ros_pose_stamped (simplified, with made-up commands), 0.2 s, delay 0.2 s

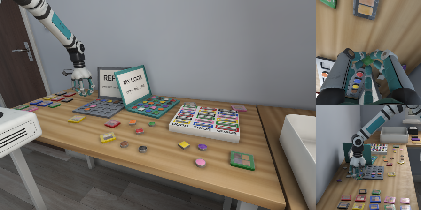R 602 138 46, 0 0 -100, 78 -63 0, 28, tips 0 -22 146, 20 -6 146, 13 18 147, -13 18 146, -21 -7 146. Base. Camera -115 -586 333, 86 33 -38, 34 -94 -4
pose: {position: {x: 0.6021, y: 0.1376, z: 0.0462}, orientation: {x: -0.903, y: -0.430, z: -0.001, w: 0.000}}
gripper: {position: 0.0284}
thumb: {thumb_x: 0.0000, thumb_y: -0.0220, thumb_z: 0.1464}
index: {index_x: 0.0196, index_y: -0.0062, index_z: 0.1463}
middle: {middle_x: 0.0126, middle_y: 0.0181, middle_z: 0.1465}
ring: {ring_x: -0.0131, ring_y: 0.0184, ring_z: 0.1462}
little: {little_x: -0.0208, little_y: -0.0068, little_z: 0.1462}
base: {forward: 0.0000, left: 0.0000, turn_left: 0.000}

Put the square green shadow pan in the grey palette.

pose: {position: {x: 0.5372, y: 0.0982, z: 0.0485}, orientation: {x: -0.826, y: -0.563, z: -0.002, w: 0.000}}
gripper: {position: 0.0133}
thumb: {thumb_x: 0.0000, thumb_y: -0.0165, thumb_z: 0.1439}
index: {index_x: 0.0156, index_y: -0.0052, index_z: 0.1445}
middle: {middle_x: 0.0095, middle_y: 0.0131, middle_z: 0.1442}
ring: {ring_x: -0.0099, ring_y: 0.0137, ring_z: 0.1439}
little: {little_x: -0.0153, little_y: -0.0053, little_z: 0.1439}
base: {forward: -0.0001, left: -0.0002, turn_left: 0.000}
